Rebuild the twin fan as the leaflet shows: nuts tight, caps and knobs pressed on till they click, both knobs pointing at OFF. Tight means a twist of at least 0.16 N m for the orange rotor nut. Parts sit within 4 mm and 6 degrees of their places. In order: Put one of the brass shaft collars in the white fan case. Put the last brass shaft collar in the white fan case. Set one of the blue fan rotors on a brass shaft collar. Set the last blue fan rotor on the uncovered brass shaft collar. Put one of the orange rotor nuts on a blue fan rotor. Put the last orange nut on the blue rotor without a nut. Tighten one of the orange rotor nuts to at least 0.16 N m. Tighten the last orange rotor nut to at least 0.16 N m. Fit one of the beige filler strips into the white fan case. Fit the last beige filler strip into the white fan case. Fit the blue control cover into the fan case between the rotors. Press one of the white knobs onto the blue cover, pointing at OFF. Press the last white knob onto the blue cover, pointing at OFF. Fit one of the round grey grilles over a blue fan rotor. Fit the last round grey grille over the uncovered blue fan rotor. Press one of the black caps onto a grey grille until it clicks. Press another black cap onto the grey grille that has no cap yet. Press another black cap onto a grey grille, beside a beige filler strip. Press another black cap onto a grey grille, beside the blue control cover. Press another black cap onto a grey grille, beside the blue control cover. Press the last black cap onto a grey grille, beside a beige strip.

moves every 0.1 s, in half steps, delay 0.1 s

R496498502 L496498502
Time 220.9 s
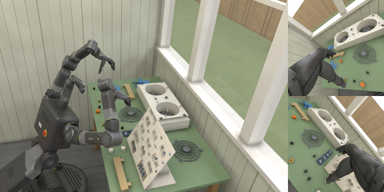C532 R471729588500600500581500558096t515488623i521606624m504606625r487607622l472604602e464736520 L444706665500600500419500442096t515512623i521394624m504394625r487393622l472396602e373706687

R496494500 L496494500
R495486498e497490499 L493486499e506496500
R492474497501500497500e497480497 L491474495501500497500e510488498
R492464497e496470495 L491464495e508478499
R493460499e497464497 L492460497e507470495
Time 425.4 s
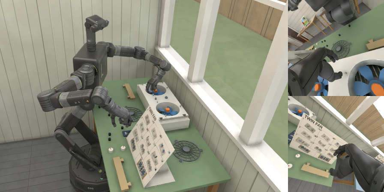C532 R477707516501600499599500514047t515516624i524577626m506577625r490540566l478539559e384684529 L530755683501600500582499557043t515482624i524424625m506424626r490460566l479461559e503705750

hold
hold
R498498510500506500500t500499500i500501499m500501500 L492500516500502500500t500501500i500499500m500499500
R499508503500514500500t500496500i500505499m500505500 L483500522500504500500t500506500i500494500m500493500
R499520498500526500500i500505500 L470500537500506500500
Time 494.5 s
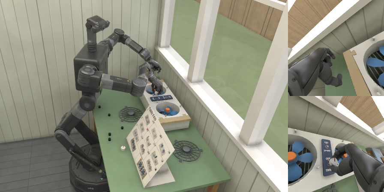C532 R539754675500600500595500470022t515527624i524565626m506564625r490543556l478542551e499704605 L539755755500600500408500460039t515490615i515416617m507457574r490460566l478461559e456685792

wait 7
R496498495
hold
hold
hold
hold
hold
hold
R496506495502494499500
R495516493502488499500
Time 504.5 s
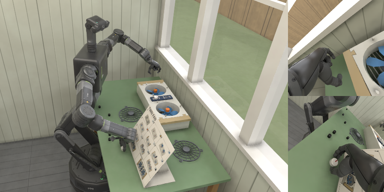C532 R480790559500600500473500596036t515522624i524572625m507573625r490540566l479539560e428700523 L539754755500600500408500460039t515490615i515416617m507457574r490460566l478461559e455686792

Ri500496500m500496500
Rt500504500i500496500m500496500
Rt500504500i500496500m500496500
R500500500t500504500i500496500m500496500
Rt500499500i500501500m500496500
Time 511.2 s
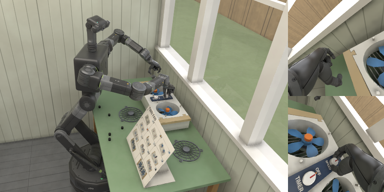C532 R560763680500600500563500578022t515529624i524566625m506565625r490543556l478542551e498707599 L539754755500600500408500460039t515490615i515416617m507457574r490460566l478461559e455686792

R497522497
R498522496
hold
R496510495
R496500495
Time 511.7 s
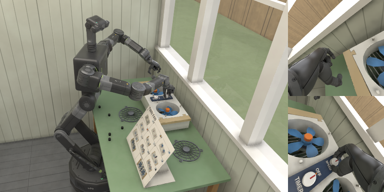C532 R560764681501600501563499578022t515528624i523565625m506564624r490543556l478542551e498708600 L539754755500600500408500460039t515490615i515416617m507457574r490460566l478461559e455686792

R498494496
R497492497e503488501
R497492497
hold
hold
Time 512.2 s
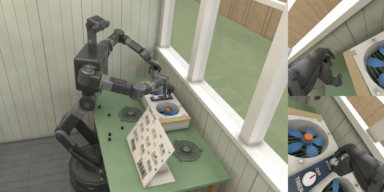C532 R560763681500600500563500578022t515528624i523566625m506565625r490543556l478542551e498706599 L540755755500600500408500460039t515490615i515416617m507457574r490460566l478461559e455686792

R497496497t501516496i499491498m500493498
R497500497t500505499i500497499m500498499
Rt500499500i500501500m500501500
Rt500499500
Rt500498500i500501500m500501500
Rt500498500i500502500m500502500
Rt500494500i500505500m500506500r500499501l500499501
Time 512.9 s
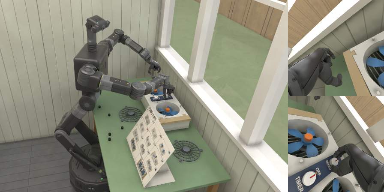C532 R560763680500600500563500578026t515526624i524568626m506567625r490543556l478542551e498706599 L539754755500600500408500460039t515490615i515416617m507457574r490460566l478461559e455686792

Rt500493500i500507500m500508500r500499502l500500503
Ri500505500m500506500r500498506l500499504
Rr500499504l501497504
Rr500499507l501498504
R499492498r500499505l501499504
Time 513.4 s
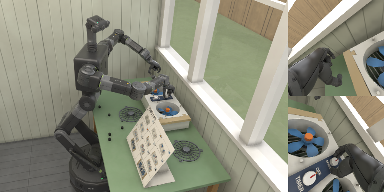C532 R560764680500600500563500578041t515520624i524575626m506575625r490541560l478541555e498706599 L539755755500600500408500460039t515490615i515416617m507457574r490460566l478461559e455686792

R499482498r500499503l500500502
R495466493r500500501l500500502
R488450486
R478438473
R467428457
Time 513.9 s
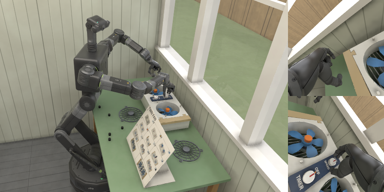C532 R560760680500600500563500578042t515519624i524575626m506576625r490540566l478539559e499704597 L539755755500600500408500460039t515490615i515416617m507457574r490460566l478461559e455686792

R453430439500498500500
R442436424e486462408
R433442413
R430444410501498502500
R428444411
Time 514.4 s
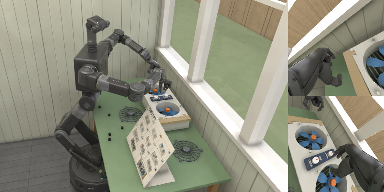C532 R548742664501600500563499578042t515519624i524575626m506576625r490540566l478539560e495695576 L539755755500600500408500460039t515490615i515416617m507457574r490460566l478461559e455686792

R428446411499498503500
R427446409499498503500
R429446408e441470416
R429446408
R430446410499498503500
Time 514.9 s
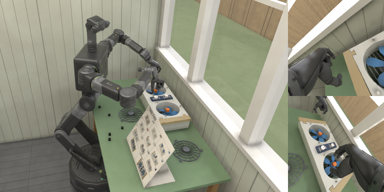C532 R531729642501600500562499579042t515519624i524575626m506576625r490540566l478539560e483689552 L539755755500600500408500460039t515490615i515416617m507457574r490460566l478461559e455686792

R430448410
R430450410501496502500
R436458419
R445470430
R459484448
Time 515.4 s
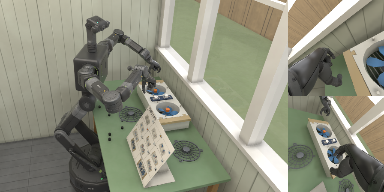C532 R514717621501600501560499580042t515519624i524575626m506576625r490540566l478539560e463685534 L539754755500600500408500460039t515490615i515416617m507457574r490460566l478461559e455686792

R474496463e459492480
R484502478e473494487
hold
hold
hold
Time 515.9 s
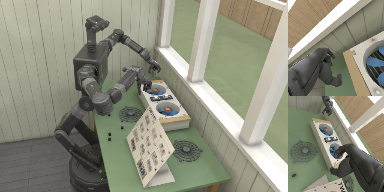C532 R507715613500600501560499580042t515519624i524575626m506576625r490540566l478539560e453684529 L539754755500600500408500460039t515490615i515416617m507457574r490460566l478461559e455686792

hold
hold
L499498498 B502494500
B506484500
R501500493500500500500 B511473500
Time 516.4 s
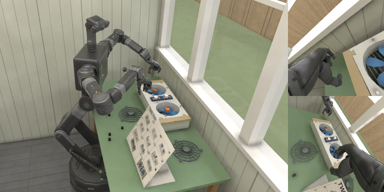C532 R508715612500600500560500580042t515519624i524575626m506576625r490540566l478539560e453684528 L539755755500600500408500460039t515490615i515416617m507457574r490460566l478461559e455686792

B515463500
B519453500
R503502492 B522446500
B524441500
B525437500
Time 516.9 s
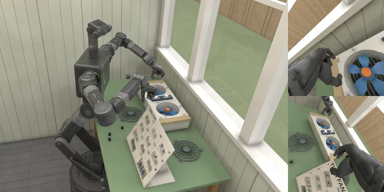C532 R514715587500600500560500580042t515519624i524575626m506576625r490540566l478539560e458685507 L546754730500600500408500460039t515490615i515416617m507457574r490460566l478461559e462686770

B524438500
B524439500
B523443500
B521448500
B518456500
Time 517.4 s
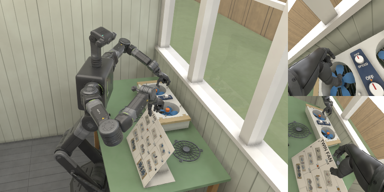C532 R523716554500600500560500580042t515519624i524575626m506576625r490540566l478539560e468684474 L555754697500600500408500460039t515490615i515416617m507457574r490460566l478461559e470686737

B514466500
B509476500
B504488500
hold
hold
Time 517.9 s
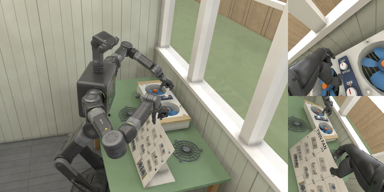C532 R527716540500600501560500580042t515519624i524575626m506576625r490540566l478539560e473684457 L559754682500600501408500460039t515490615i515416617m507457574r490460566l478461559e474686720

hold
hold
hold
hold
hold
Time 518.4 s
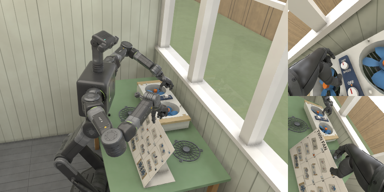C532 R527716541500600500560500580042t515519624i524575626m506576625r490540566l478539560e472684457 L558754683500600500408500460039t515490615i515416617m507457574r490460566l478461559e475686721

hold
hold
Lt500501501i500498501m499500501
Lt501506505i501493505m499499513
Lt501513508i504485508m498486535
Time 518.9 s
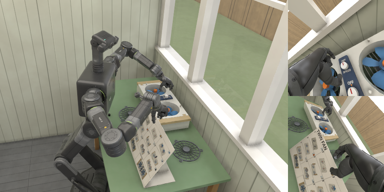C532 R527715541500600500560500580042t515519624i524575626m506576625r490540566l478539560e472684457 L558754683500600500408500460040t515491616i515414618m506457575r490460566l478461559e475686720

Lt496517506i507483505m499456546
Lt499514503i505491503m501447534
Lt503507500i504498501m502455513
Lt502503500i502498500m501476502
hold
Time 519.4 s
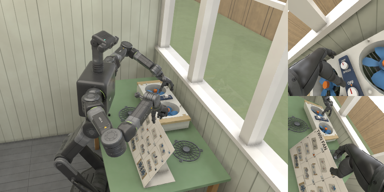C532 R527715541500600500560500580042t515519624i524575626m506576625r490540566l478539560e472684457 L558754683500600500408500460096t516511623i523397625m506400626r490460566l478461559e475686720

Lt499501500m500496500
hold
L501498493500502500500t500493501i500505501m500505499
L503498481500506500500t500488501i500511501m500511499
L507498460500512500500t500486501i500512501m500511500
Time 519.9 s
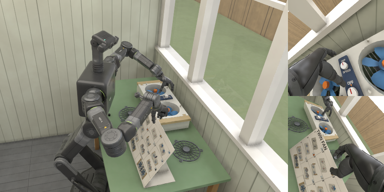C532 R527715541500600500560500580042t515519624i524575626m506576625r490540566l478539560e472684457 L559754683500600500408500461096t515509624i523398625m506397625r490460566l478461559e475686720

L512500434500520500500i500511499m500512500
L518500408500528500500i500511500m500512501
L525500388500534500500t500497498i500504500m500506500
L527500374500538500500i500504500m500505500e584482456
L528498369500540500500t500496500e589482448
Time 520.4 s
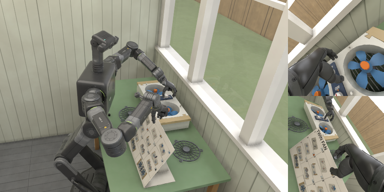C532 R527715541500600500560500580042t515519624i524575626m506576625r490540566l478539560e472684457 L563755663500600500402500482066t515495624i523414626m506414626r490460566l478461559e486684716

L526498370500540500500i500501500m500501500e585484443
L525500368500540500500t500493500i500503500m500503499r500500499l501500499e582486437
L527500372499538498500t500499500i500501500m500501500r499500500l501500500e579488430
L526500370499540498500t500495500i500503500m500503500r500500499l500500499
L526502370497540499500t500501500i500499500m500499500r500500501l500500501
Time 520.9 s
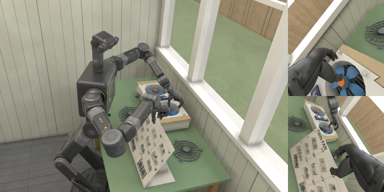C532 R527716541500600500560500580042t515519624i524575626m506576625r490540566l478539560e473685457 L570755630500600501401500516057t515490624i523417625m506417625r490460565l479461559e507680701

L525510373498540501500
L525518374500538500500e562506409
L524528377499538498500e556510405
L525538379499538498500
L523546384497536499500
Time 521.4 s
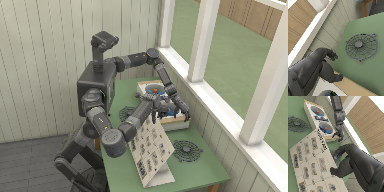C532 R527716541500600500560500580042t515519624i524575626m506576625r490540566l478539560e473684457 L577760598500600501412499548058t515490624i523417625m506416625r490460566l479461560e524681679

L523552384497536499500
L523554384499536498500e529542388
L522552393499534498500e519542390
L521550405499530498500
L517544428499522498500
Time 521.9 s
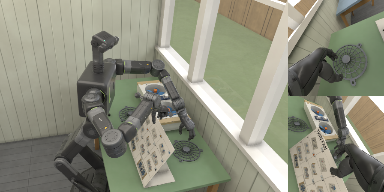C532 R527716540500600500560500580042t515519624i524575626m506576625r490540566l478539560e472684457 L582773570499600500431499572058t515490624i523417625m506416625r490460566l479461560e532690652

L512540452499516498500
L507526475499510498500
L501512493
hold
L500498504
